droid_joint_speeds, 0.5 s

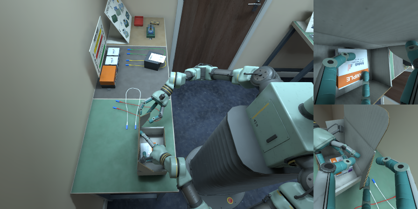R joints 39 43 -33 114 79 -57 113, 585 -135 1044, 63 67 -39, 68 -72 -15, 59, tips 0 -36 147, 32 18 147, -32 22 147. L joints 47 24 -55 103 64 -70 -150, 575 -21 925, 48 -60 -64, 40 -50 77, 98, tips 0 99 136, 32 -18 146, -31 -18 146. Torso joints 401. Base. Camera 577 277 1774, -5 -55 -83, -100 3 4

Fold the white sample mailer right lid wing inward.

[-0.05, -0.55, -0.09, 0.26, -0.90, -0.80, 1.01, 0.60, 0.000, 0.000, 0.000, 0.000, 0.000, 0.000, 0.001, -0.006, -0.002, 0.00, 0.00, 0.00, 0.00, 0.00, 0.00, 0.00, 0.26, 0.000, 0.000, 0.000, 0.000, 0.000, 0.000, 0.000, 0.000, 0.000, 0.000, 0.000, 0.000, 0.000]
